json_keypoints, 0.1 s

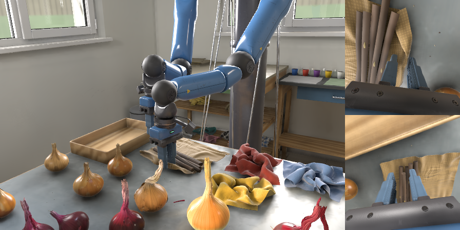R 520 -63 77, 5 0 -100, -99 9 -5, 30. L 601 53 20, 0 0 -100, 99 -14 0, 24. Base. Camera 1262 589 452, -75 -58 -31, -60 80 -3
{"right": {"points": [513.9, -63.0, 197.1, 545.1, -65.8, 78.6, 495.4, -61.2, 76.0]}, "left": {"points": [601.0, 53.0, 139.9, 622.9, 50.4, 19.9, 579.8, 56.4, 19.8]}, "base": [0.0, 0.0, 0.000]}

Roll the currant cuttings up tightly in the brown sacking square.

{"right": {"points": [513.8, -63.0, 197.2, 545.0, -65.8, 78.7, 495.3, -61.2, 76.0]}, "left": {"points": [601.2, 53.0, 144.7, 623.3, 50.3, 24.8, 580.1, 56.4, 24.6]}, "base": [-0.1, 0.0, 0.000]}
